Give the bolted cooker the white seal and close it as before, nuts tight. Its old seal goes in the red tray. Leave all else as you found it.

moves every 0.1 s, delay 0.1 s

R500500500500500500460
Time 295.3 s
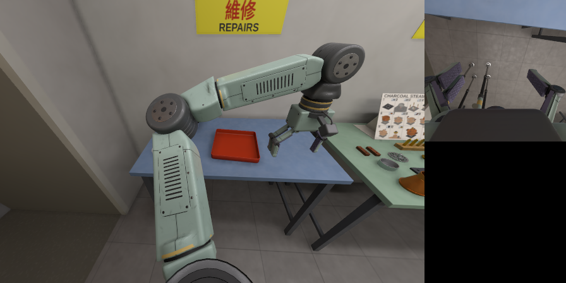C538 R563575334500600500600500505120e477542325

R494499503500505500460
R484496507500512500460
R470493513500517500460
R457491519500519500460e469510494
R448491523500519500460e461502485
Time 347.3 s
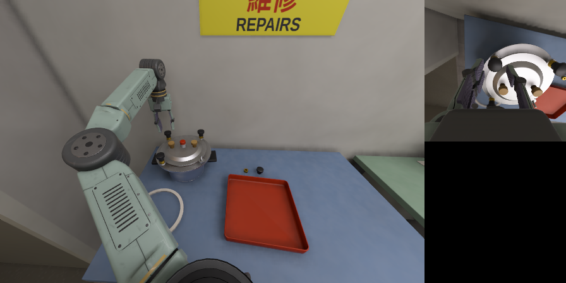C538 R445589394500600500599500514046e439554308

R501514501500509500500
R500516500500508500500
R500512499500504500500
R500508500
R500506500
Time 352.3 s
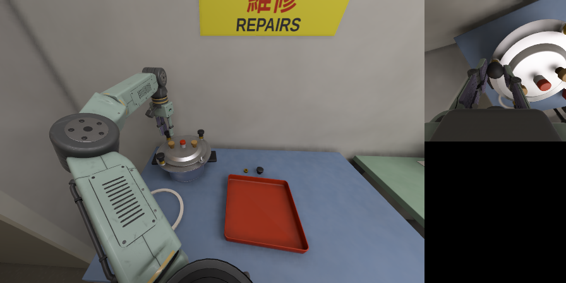C538 R445596394500600500592500461032e441544304

R501500501500500500510
R501500500500500500508
R500500500
hold
R499500500500504500500
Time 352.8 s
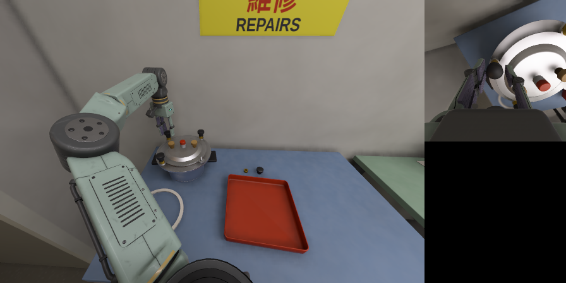C538 R446596394500600500592500461040e441544304

R500500500500523500500
R500500500500544500500
R500500500500556500500
R500501500500559500500
R500500500500559500500
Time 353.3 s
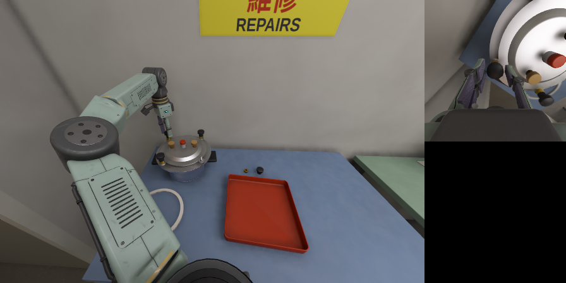C538 R446596394500600500552500415040e440546304

R500500500500559500500
R500500500500559500500
R500500500500559500500
R500500500500558500500
R500500500500559500500
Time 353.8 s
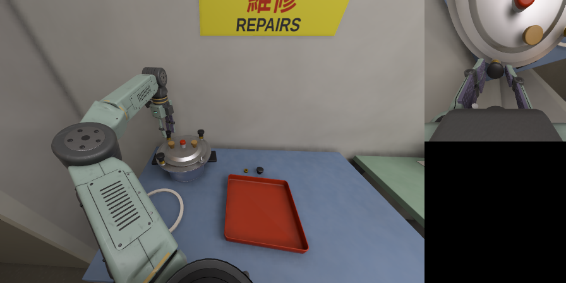C538 R446596394500600500452500412040e438549305

R500500500500558500500
R500500500500558500500
R500501500500558500500
R500500500500559500500
R500500500500559500500
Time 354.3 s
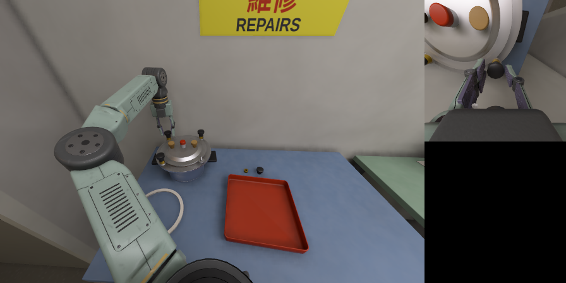C538 R446596394500600500401500486040e437553306

R500500500500558500500
R500501500500558500500
R500500500500559500500
R500500500500560500500
R500500500500559500500
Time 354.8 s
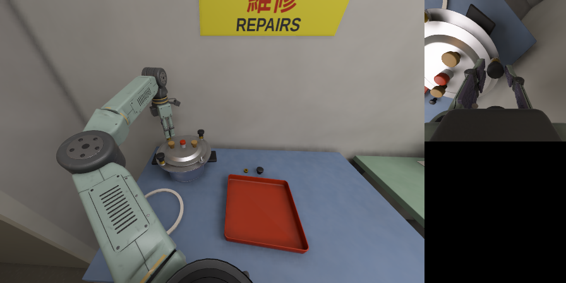C538 R446596394500600500447500585040e437555306

R500500500500558500500
R500500500500559500500
R500500500500558500500
R500500500500558500500
R500500501500559500500
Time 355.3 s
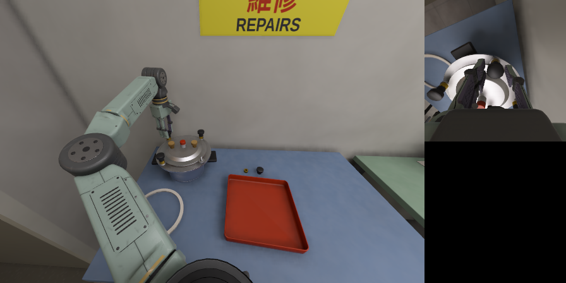C538 R445596394500600500547500588040e436557306

R500500500500554500500
R500500500500535500500
R500500500500515501500
hold
R500500500500500500482
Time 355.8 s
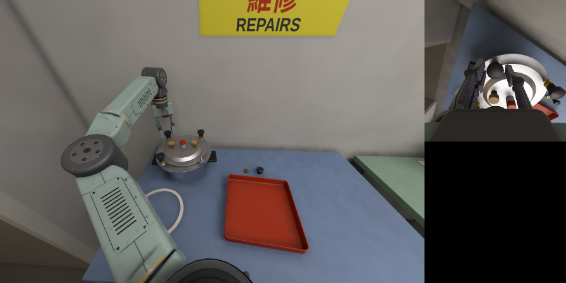C538 R445596394500600500590500544040e436558307

hold
hold
hold
hold
hold
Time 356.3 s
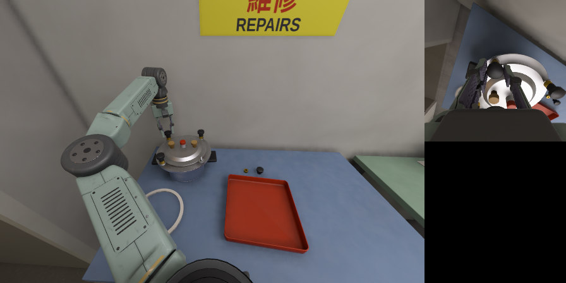C538 R445596394500600500590500544032e436558307

hold
hold
R500500500500496500500
R500500500500477500500
R500500500500456500500
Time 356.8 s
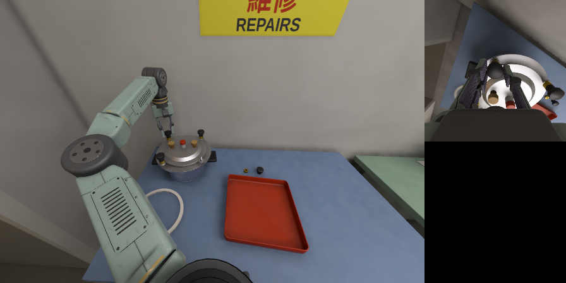C538 R445596394500600500588500548032e436558307

R500500500500444500500
R500500500500442500500
R500500500500440500500
R501500500500441500500
R501500500500443500500
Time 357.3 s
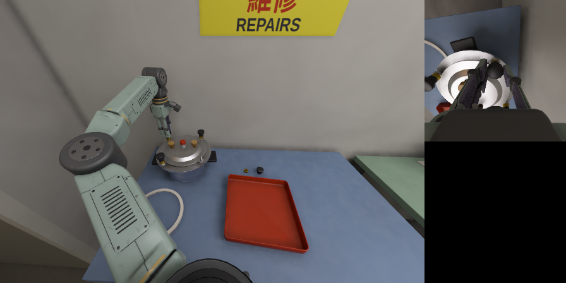C538 R445596394500600500517500599032e437556307

R501500500500442500500
R501500500500442500500
R501500500500441500500
R501500500500442500500
R501500501500442500500
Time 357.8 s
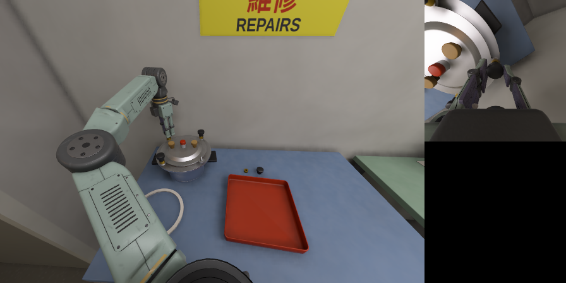C538 R445596394500600500418500557032e437554306

R501500501500441500500
R500500501500440500500
R500500501500440500500
R500500501500442501500
R500500501500441501500
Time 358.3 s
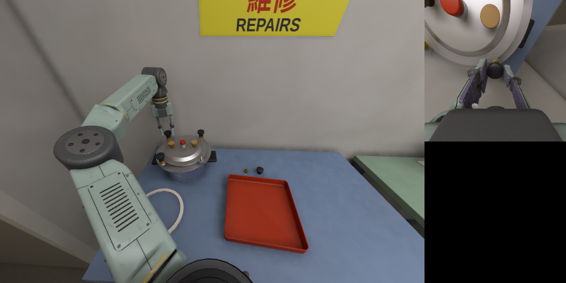C538 R445596394500600500406500467032e438552306

R500500501500441500500
R500500501500442501500
R500500501500442501500
R500500501500442500500
R500500500500442500500
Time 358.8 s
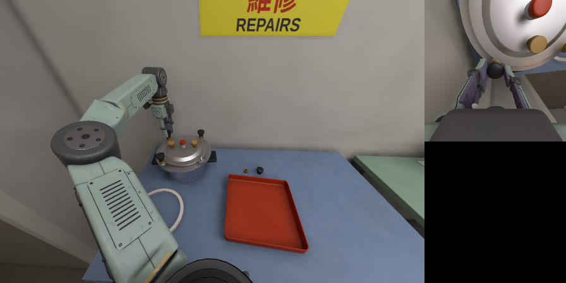C538 R446596394500600500491500400032e439549305

R500500500500441500500
R499500500500442500500
R499500500500441500500
R500500500500445500500
R500500500500465500500
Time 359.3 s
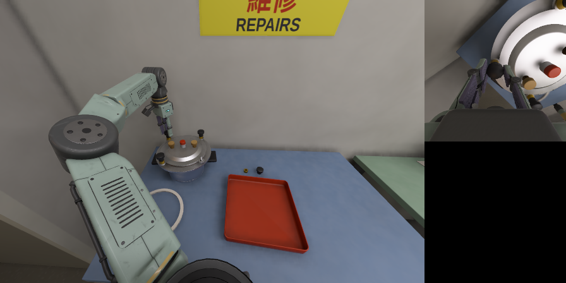C538 R446595394500600500582500442032e440545304

R500500500500486500500
hold
hold
R500500500500500500510
R500500500500500500509
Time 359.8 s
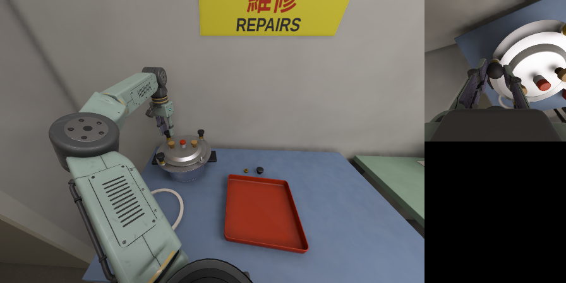C538 R446595394500600500592500461032e441544304

hold
hold
R500500500500504500500
R500500500500523500500
R500500500499544500500
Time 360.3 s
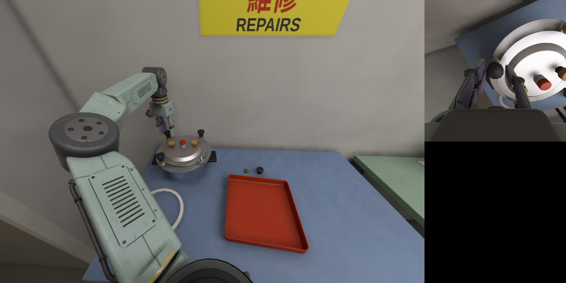C538 R446595394500600500590500457041e441544304

R499500500500556500500
R500501500500559500500
R500500499500558500500
R501500500500559500500
R500500501500559500500
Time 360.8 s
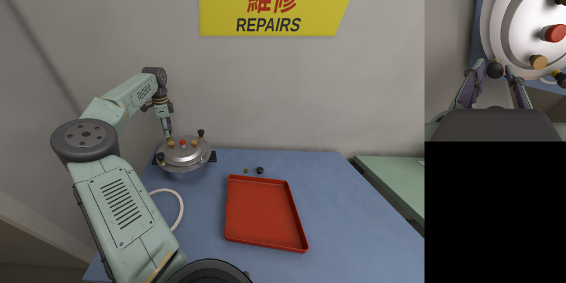C538 R446595394500600500513500401041e439547305

R500500500500559500500
R500500500500559500500
R500500500500559500500
R500500500500558500500
R500500500500558500500
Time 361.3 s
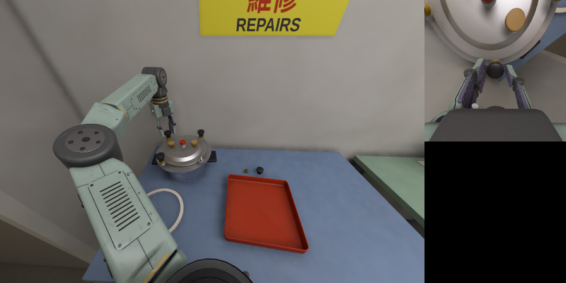C538 R446595394500600500421500439041e438551305

R499501500500558500500
R500501500500559500500
R500500500500559500500
R500499500500560500500
R500500500500558500500
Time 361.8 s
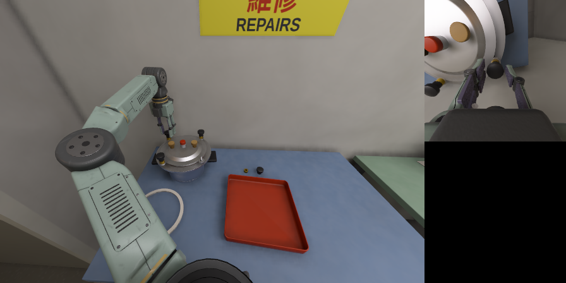C538 R445595394500600500407500538041e437553306

R500501500500558500500
R500500500500559500500
R500500500500558500500
R500500500500558500500
R501500500500558500500
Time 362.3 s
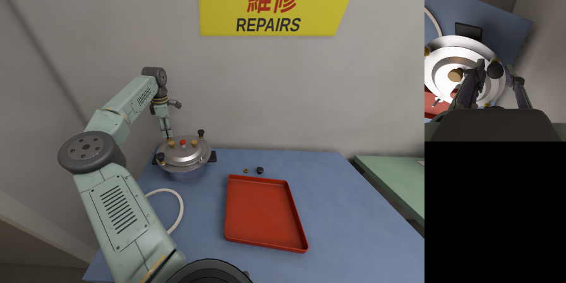C538 R445596394500600500486500599041e437556306

R500500500500558500500
R500500500500558500500
R500500501500558500500
R501500500500556500500
R500500500499535500500
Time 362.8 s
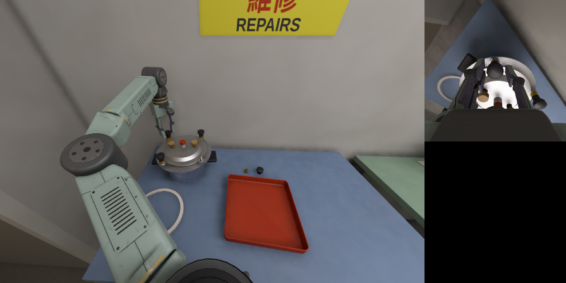C538 R445595394500600500572500570041e437558307

R499500500500514500500
hold
R500500500500500500482
hold
hold
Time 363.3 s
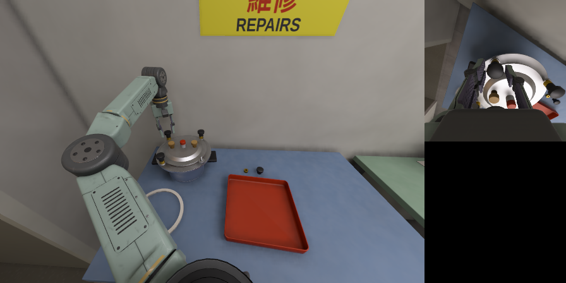C538 R446595394500600500590500544038e437558307

hold
hold
hold
hold
hold
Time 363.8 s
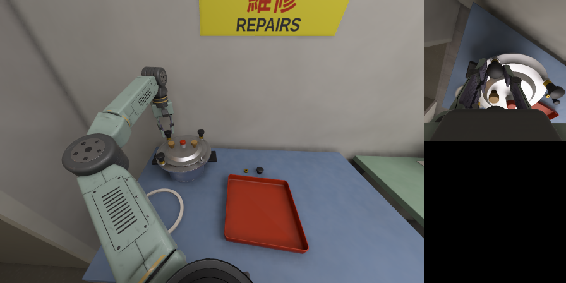C538 R446595394500600500590500544032e437558307

R500500500500496500500
R500500500500477500500
R500500500500456500500
R500500500500443500500
R500500500500441500500
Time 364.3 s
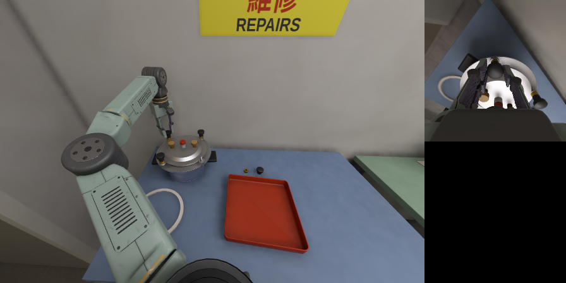C538 R445595394500600500565500576032e437557307

R500500500500441501500
R500500500500442501500
R500500500500441500500
R500500500500441500500
R500500500500441500500
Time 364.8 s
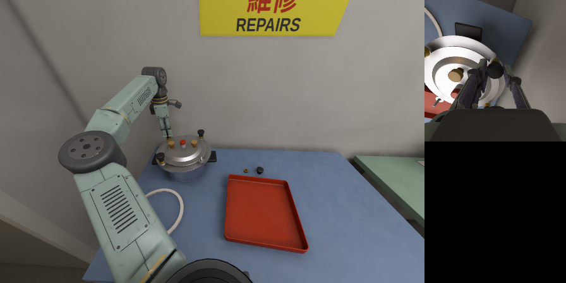C538 R445595394500600500477500597032e437556306

R500500500500443500500
R500500500500442500500
R500500500500442500500
R500500500500441500500
R500500501500441500500
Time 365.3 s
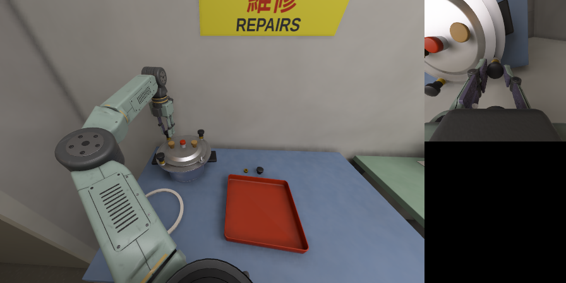C538 R445595394500600500402500518032e437553306

R500500501500441500500
R500500501500442500500e501498500
R500500501500442500500
R500500501500441500500
R500500501500442500500
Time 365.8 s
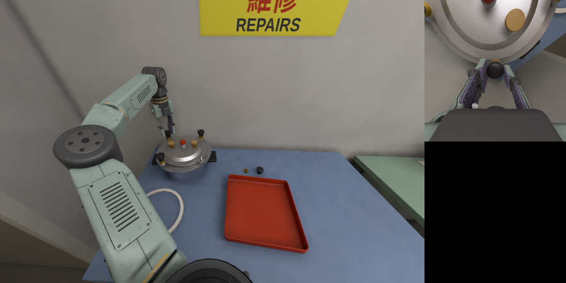C538 R445595394500600500427500431032e438551305

R500500501500442500500
R500500501500442500500
R500500500500441500500
R500500500500442500500
R500500500500442500500
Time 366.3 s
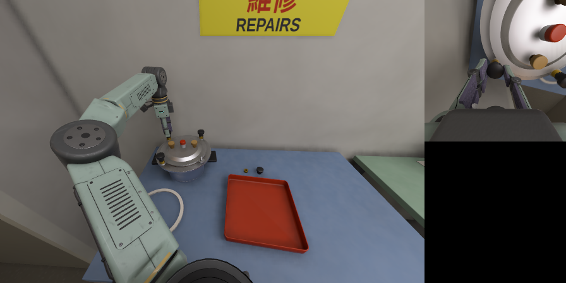C538 R446595394500600500533500406032e439548305

R500500500500442500500
R500500500500445500500
R500500500500465500500
R500500500500485500500
hold
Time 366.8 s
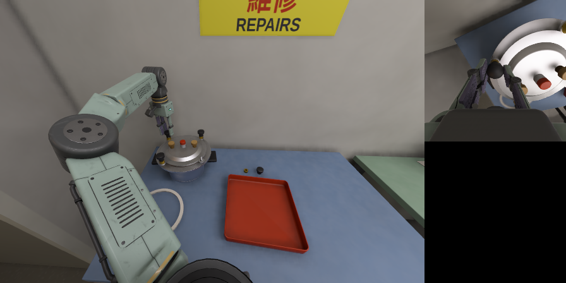C538 R446595394500600500592500461032e440544304

hold
R500500500500500500510
R500500500500500500508
hold
hold
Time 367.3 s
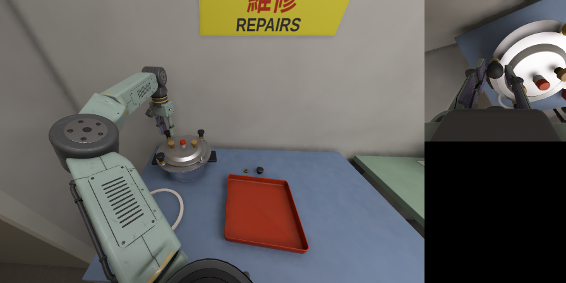C538 R446595394500600500592500461040e440544304

R500500500500504500500
R500500500500522500500
R500500500500541500500
R500501500499552500500
R500500500500554500500
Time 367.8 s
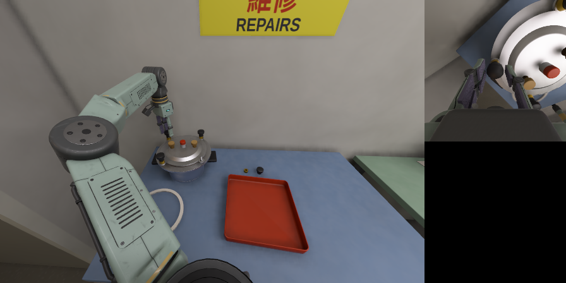C538 R446595394500600500570500429040e440545304

R500500500500554500500
R499500500500554500500
R500500500500555500500
R500500500500556500500
R500500500500555500500
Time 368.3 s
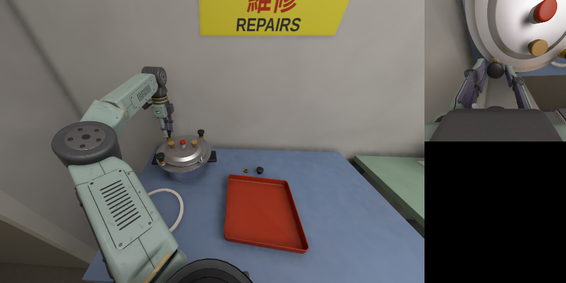C538 R445595394500600500481500402040e439549305

R500500500500554500500
R500500500500555500500
R500500500500555500500
R500501500500554500500
R501500500500554500500
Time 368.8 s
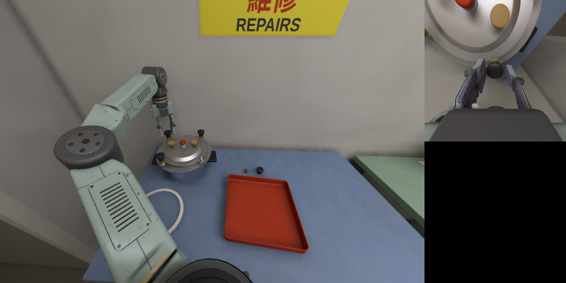C538 R445595394500600500408500461040e438552306

R500500500500554500500
R500500500500556500500
R500500500500555500500
R500500500500554500500
R500500500500555500500
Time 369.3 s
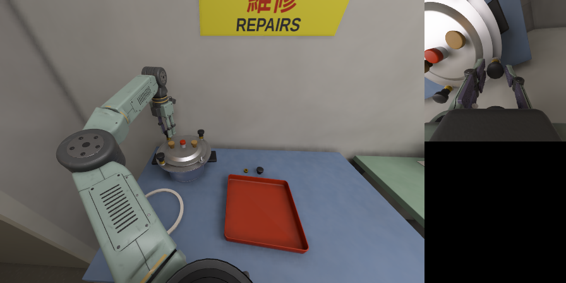C538 R445595394500600500416500554040e437554306

R500500500500555500500
R500500500500555500500
R500500500500555500500
R500500500500555500500
R500500500500554500500
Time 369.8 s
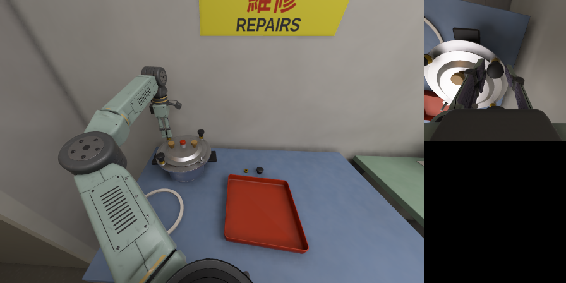C538 R445595394500600500497500600040e437556306

R500500501500555500500
R500500500500551500500
R500500500500533500500
hold
hold
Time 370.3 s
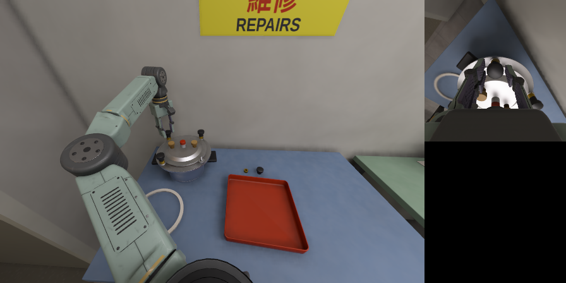C538 R445595394500600500567500574040e437558307

R500501500500500500482
hold
R500500500
hold
hold
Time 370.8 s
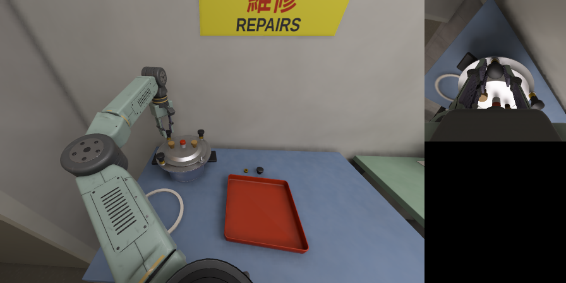C538 R445595394500600500569500573033e437558307

hold
hold
hold
R500500500500497500500
R500500500500479500500
